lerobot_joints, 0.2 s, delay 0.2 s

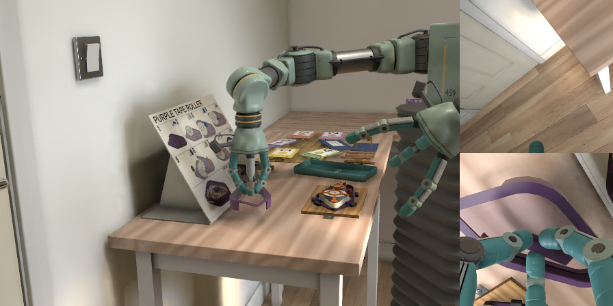R joints 87 15 -93 63 -124 103 -58, 613 -96 75, 0 -1 -100, -28 -96 1, 10, tips 0 -12 145, 11 5 146, -13 7 146. L joints 31 58 -9 121 -126 89 -126, 505 281 203, 57 -52 -64, -72 -69 -8, 142, tips 0 82 147, 71 -41 147, -71 -41 147. Torso joints 332. Base. Camera 1013 1015 441, -30 -93 -23, -95 31 -4
{"right_j1.pos": 87.1, "right_j2.pos": 15.0, "right_j3.pos": -92.7, "right_j4.pos": 62.9, "right_j5.pos": -123.7, "right_j6.pos": 103.4, "right_j7.pos": -57.8, "right_grip.pos": 7, "right_thumb_x.pos": 0.0, "right_thumb_y.pos": -12.5, "right_thumb_z.pos": 145.2, "right_index_x.pos": 10.7, "right_index_y.pos": 5.2, "right_index_z.pos": 145.8, "right_middle_x.pos": -13.4, "right_middle_y.pos": 6.9, "right_middle_z.pos": 145.8, "left_j1.pos": 31.1, "left_j2.pos": 57.8, "left_j3.pos": -8.8, "left_j4.pos": 121.5, "left_j5.pos": -126.4, "left_j6.pos": 89.4, "left_j7.pos": -125.8, "left_grip.pos": 100, "left_thumb_x.pos": 0.0, "left_thumb_y.pos": 82.0, "left_thumb_z.pos": 146.6, "left_index_x.pos": 71.1, "left_index_y.pos": -41.0, "left_index_z.pos": 146.5, "left_middle_x.pos": -71.1, "left_middle_y.pos": -41.1, "left_middle_z.pos": 146.5, "t1.pos": 331.7, "forward.pos": 0.0, "left.pos": 0.0, "turn_left.pos": 0.0}

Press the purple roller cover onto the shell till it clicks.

{"right_j1.pos": 88.3, "right_j2.pos": 25.6, "right_j3.pos": -90.4, "right_j4.pos": 92.7, "right_j5.pos": -126.6, "right_j6.pos": 108.7, "right_j7.pos": -32.1, "right_grip.pos": 0, "right_thumb_x.pos": 0.0, "right_thumb_y.pos": 4.2, "right_thumb_z.pos": 135.7, "right_index_x.pos": -11.6, "right_index_y.pos": -6.6, "right_index_z.pos": 130.3, "right_middle_x.pos": 10.5, "right_middle_y.pos": -5.6, "right_middle_z.pos": 130.2, "left_j1.pos": 31.2, "left_j2.pos": 57.8, "left_j3.pos": -8.9, "left_j4.pos": 121.4, "left_j5.pos": -126.4, "left_j6.pos": 89.4, "left_j7.pos": -125.8, "left_grip.pos": 100, "left_thumb_x.pos": 0.0, "left_thumb_y.pos": 82.0, "left_thumb_z.pos": 146.6, "left_index_x.pos": 71.1, "left_index_y.pos": -41.1, "left_index_z.pos": 146.5, "left_middle_x.pos": -71.1, "left_middle_y.pos": -41.1, "left_middle_z.pos": 146.5, "t1.pos": 331.1, "forward.pos": 0.1, "left.pos": 0.1, "turn_left.pos": 0.0}
